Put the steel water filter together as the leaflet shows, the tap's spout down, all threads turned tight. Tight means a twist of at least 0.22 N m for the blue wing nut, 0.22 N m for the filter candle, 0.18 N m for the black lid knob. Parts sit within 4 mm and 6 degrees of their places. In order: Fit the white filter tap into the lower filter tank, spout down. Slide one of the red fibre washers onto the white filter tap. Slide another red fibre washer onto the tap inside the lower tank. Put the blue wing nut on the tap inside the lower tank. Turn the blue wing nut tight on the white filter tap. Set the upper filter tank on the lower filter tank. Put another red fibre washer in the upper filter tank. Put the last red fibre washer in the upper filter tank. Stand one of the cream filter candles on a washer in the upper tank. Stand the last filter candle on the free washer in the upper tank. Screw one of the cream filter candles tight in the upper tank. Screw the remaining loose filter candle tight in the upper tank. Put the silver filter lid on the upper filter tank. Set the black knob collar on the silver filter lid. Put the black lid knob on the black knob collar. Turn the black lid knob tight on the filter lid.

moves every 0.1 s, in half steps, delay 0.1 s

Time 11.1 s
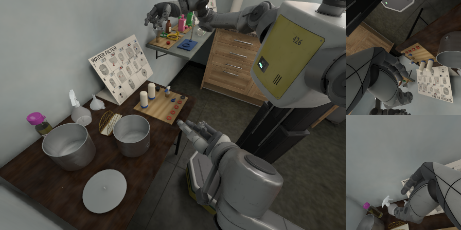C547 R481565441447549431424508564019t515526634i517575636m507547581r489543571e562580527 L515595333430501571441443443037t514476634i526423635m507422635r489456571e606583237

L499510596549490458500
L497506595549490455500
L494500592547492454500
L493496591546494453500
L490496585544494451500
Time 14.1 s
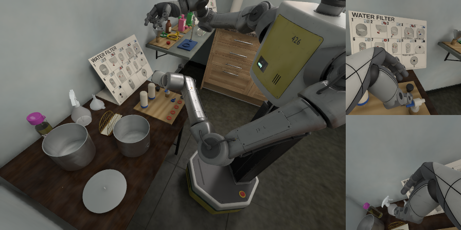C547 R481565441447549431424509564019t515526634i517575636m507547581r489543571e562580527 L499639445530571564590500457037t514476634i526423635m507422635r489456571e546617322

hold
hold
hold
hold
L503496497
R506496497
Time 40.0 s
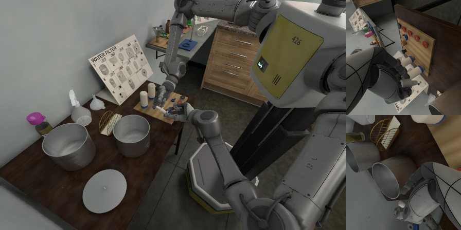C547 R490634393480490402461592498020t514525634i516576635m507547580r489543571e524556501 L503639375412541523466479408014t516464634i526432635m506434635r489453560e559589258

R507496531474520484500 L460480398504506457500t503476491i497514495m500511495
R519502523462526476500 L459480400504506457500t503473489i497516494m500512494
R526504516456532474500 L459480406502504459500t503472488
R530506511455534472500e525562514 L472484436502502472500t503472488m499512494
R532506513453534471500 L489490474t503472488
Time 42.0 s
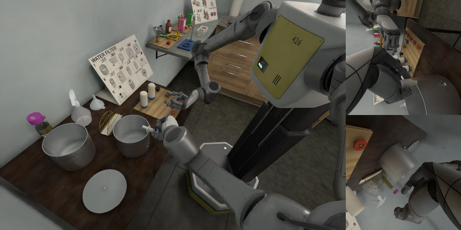C547 R506640406405504532470525408020t514525634i516576635m507547580r489543571e557618495 L493635349435570529457498410014t516464634i525432635m506435635r489453560e555555250

R510510492462528476500e528542466 Lt501480493
R508512494461530475500e531540466 Lt501480493
R510516495456534474500e534540463 Lt501480493
R510528495455534472500 Lt501480493
R510542495458530472500 Lt501480493
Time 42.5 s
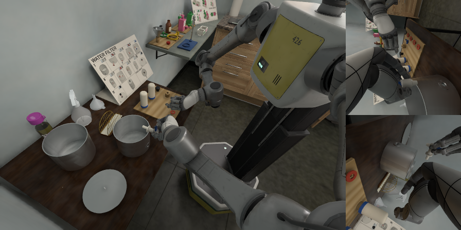C547 R509646405423542549446501416020t514525634i516576635m507547580r489543571e566629486 L493635349435570529457498410014t516464634i525432635m506435635r489453560e555555250

R507552498474520481500 Lt501480493
R504558501490508493500 Lt501480493
R501540501 Lt501480493
R501516501 Lt501480493
Lt501480493
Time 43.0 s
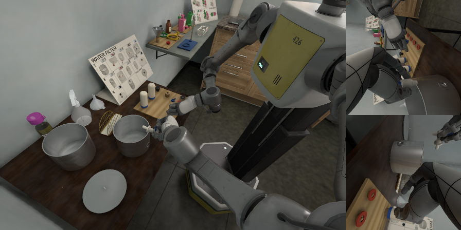C547 R510658404435557550436494423020t514525634i516576635m507547580r489543571e572632484 L493635349435570529457498410014t516464634i525432635m506435635r489453560e555555250

Lt501480493
Lt501480493
Lt501481493
Lt501481494
R500498503 L502498504t501481494
Lt501480494
Lt501480493
Lt501480493
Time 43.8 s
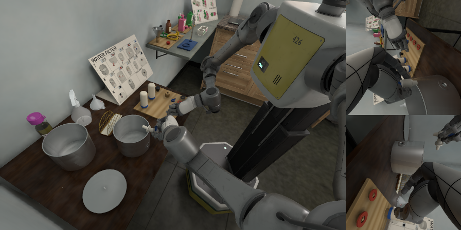C547 R510658405435557549437494423020t514525634i516576635m507547580r489543571e572632484 L493635349435570529457498410014t516464634i525432635m506435635r489453560e555555250

Lt501480493
R501506501 Lt501480493
R500522503e496498502 Lt501480493
R500542503 Lt501480493
R500558503 Lt501480493
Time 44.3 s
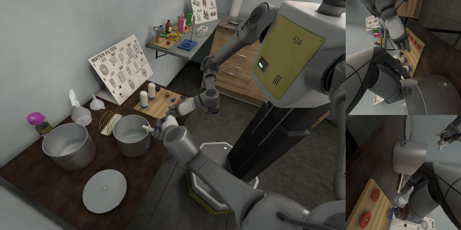C547 R510663405435557550437494423020t514525634i516576635m507547580r489543571e572632485 L493635349435570529457498410014t516464634i525432635m506435635r489453560e555555250

R501562501 Lt500480493
R501550501 Lt500480493
R501534501e498502496 Lt500480494
R501522501e496500499 Lt500480494
R500512500e497500497 Lt500480494
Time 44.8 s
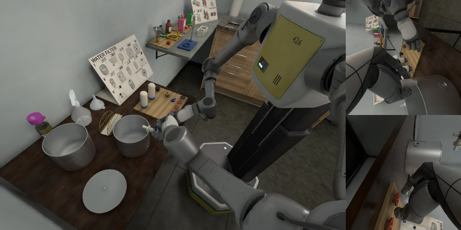C547 R509675405434557550437494423020t514525634i516576635m507547580r489543571e574633484 L493635349435570529457498410014t516464635i525432635m506435635r489453560e555555250

Re499500499 Lt500480493
Lt500480493
Lt500480493
Lt500480493
R501500501 Lt500480493
Lt500480493
R501500501 Lt500480493
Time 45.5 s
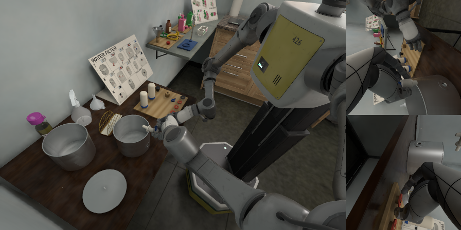C547 R509676405435557550437494423020t514525634i516576635m507547580r489543571e574634484 L493635349435570529457498410014t516464635i525432635m506435635r489453560e555555250

R501500501 Lt500480493
Lt500480493
Lt500480493
Lt500480493
Lt500480493
Lt500480493
Rt500502501i500497500 Lt500480493
Rt501503501i500495500 Lt500480493
Rt501504500i500495500 Lt500480493
Rt501505500i500495500 Lt500480493
Rt501505500i500495500 Lt500480493
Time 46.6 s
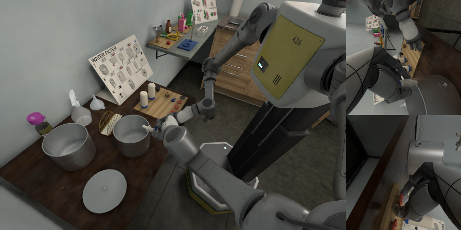C547 R509676405435557550437494423014t515529634i517572636m507547580r489543571e574634484 L493635349435570529457498410014t516464635i525432635m506435635r489453560e555555250

Rt500501500i500499500 Lt500480493
Rt500504499i500495499m500500499r500500499 Lt500480493
Rt500508497i501491497m500500496r500500497 Lt500480493
Rt500508498 Lt499480493
Rt501510498i502490498m500500497r500500497 Lt499480493
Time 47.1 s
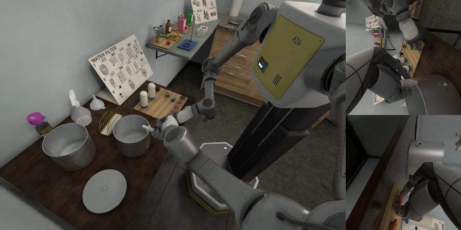C547 R509676405435557550437494423013t515530634i517569635m507547577r489543568e574634484 L493635349435570529457498410014t516464635i525432635m506435635r489453560e555555250

Rt501510498i501492498m500500497r500500497 Lt499480493
Rt501510498m500500497r500500497 Lt499480493
Rt501510498i501491498m500500497r500501497 Lt499480493
R501494501t501510498m500500497r500501497 Lt499480493
R501484501 Lt499480493
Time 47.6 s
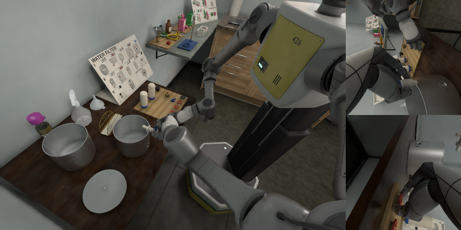C547 R509675405435557549437494423012t515530634i517570636m507547573r489544564e574634484 L493635349435570529457498410014t516464635i525432635m506435635r489453560e555555250

R501464501t501509498m500500497r500501497 Lt499480493
R501434501e487492505 Lt499480493
R496410499495502493500t501509498m500500497r500501498e478488504 Lt499480493
R488398495489502479500e464486497 Lt499480493
R481400491484502464500t501509498m500501498r500502499e453486489 Lt499480493m500507497
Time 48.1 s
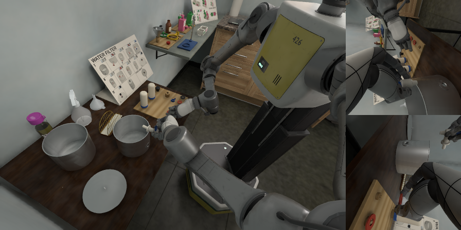C547 R508658404439563548436496423012t515530634i517570636m507547569r489545561e570631485 L493635349435570529457498410014t516464635i525432635m506435635r489453560e555555250

R478408488481502456500e442484480 Lt499480493
R474418484479502451500e434480472 Lt499480493i498513496
R465428479476500449500 Lt499480493
R450440468476500446500 Lt499480493
R436458455476502446500 Lt499480493
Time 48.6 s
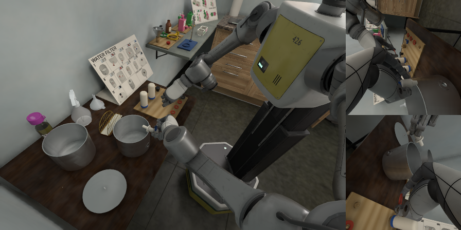C547 R501639399474591533437510423013t515530634i517570636m507548568r489547560e553626477 L493635349435570529457498410014t516464635i525432635m507435635r489453560e555555250

R422474443476502446500 Lt499480493
R411486435475502445500 Lt499480493
R405490432473502446500 Lt499480493
R403494431473502446500 Lt499480493
R405496432475502447500 Lt499480493
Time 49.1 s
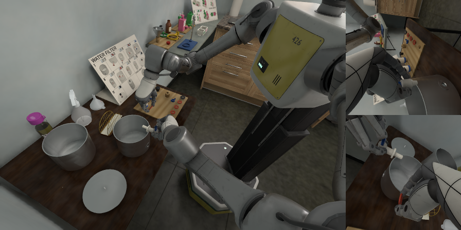C547 R479635381524596512444524421013t515530634i517570636m507548568r489547560e532615457 L493635349435570529457498410014t516464635i525432635m507435635r489453560e555555250

R408498435475502450500 Lt499480493
R415500439477502454500e429406411 Lt499480493
R431502451480502463500e438400419 Lt499480493
R450500468486504474500 Lt499481493
R477502487 Lt499481493
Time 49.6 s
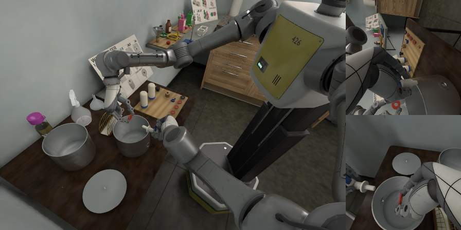C547 R460634365560580496455529416013t515530634i517570636m507548568r489547560e516592434 L493635349435570529457498410014t516464635i525433635m507435635r489453560e555555250

Lt499480493
R502502507 Lt499480493
Lt499480493
R511500499 Lt499480493
R533502487 Lt499480493
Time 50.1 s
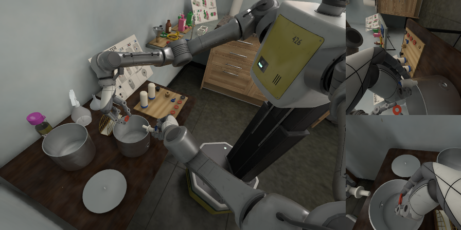C547 R460635365560580495454529416013t515530634i517570636m507548568r489547560e516592434 L493635349435570529457498410014t516465634i525433635m507435635r489453560e555555250

R551502479 Lt499480493
R558502477 Lt498480493
R550500481e512524511 Lt498480493
R529500489e502506507 L501498501t498480493
Lt498480493
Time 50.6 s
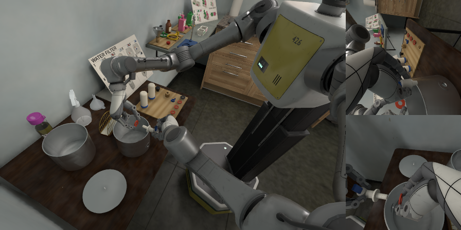C547 R472635359559580495454529416013t515530634i517570636m507548568r489547560e520600438 L493635349435570529457498410014t516465634i525433635m507435635r489453560e555555250

Lt498480493
Lt498480493
R504498501 Lt498480493
R511496499499498501500 Lt498480493
R517496496500498503500 Lt498480493
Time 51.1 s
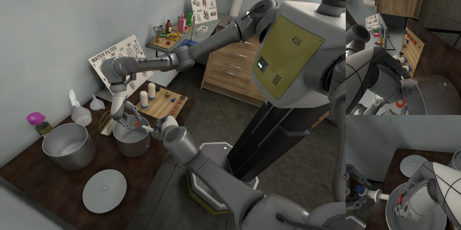C547 R472635359559580495454529416013t515530634i517570636m507548568r489547560e520600438 L493635349435570529457498410014t516465634i525433635m507435635r489453560e555555250

R521496492502500504500e502502504 Lt498480493
R524496492502500504500e498498509 Lt498480493
R521496495e496496510 Lt498480493
R518498495e496496504 Lt498480493
R515498495e497498500 Lt498480493
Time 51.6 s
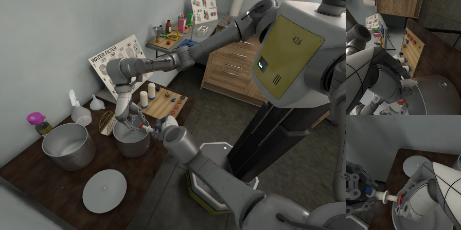C547 R477635356557582496454529416013t515530634i517570636m507548568r489547560e521601441 L493635349435570529457498410014t516465634i525433635m507435635r489453560e555555250

R515498495 Lt498481493
R518498495 Lt498481493
R521500495 Lt498481493
R520500496 Lt498480493
R514500497 Lt498480493
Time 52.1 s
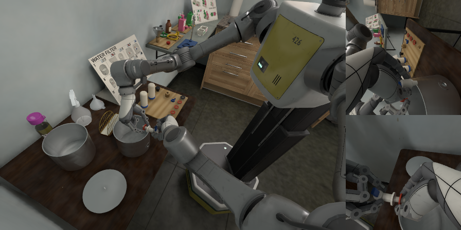C547 R481635355557582496453529416013t515530634i517570636m507548568r489547560e522603442 L493635349435570529457498410014t516465634i525433635m507435635r489453560e555555250

R508498500 Lt498480493
Lt498481493
Lt498481493
Lt498481493
Lt498481493
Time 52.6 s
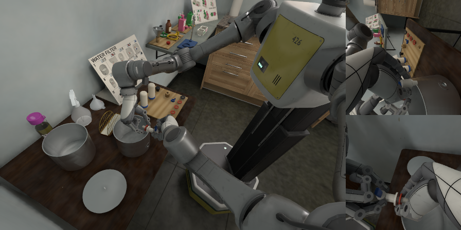C547 R482635354557582496454529416013t515530634i517570636m507548568r489547560e523604442 L493635349435570529457498410014t516465634i525433635m507435635r489453560e555555250

Rt501508498i501492498 Lt498481493
Rt500503499i500497499 Lt498481493
Rt500499500i500501500 Lt498481494
Lt498481494
Rt500499500i500501500 Lt498481494
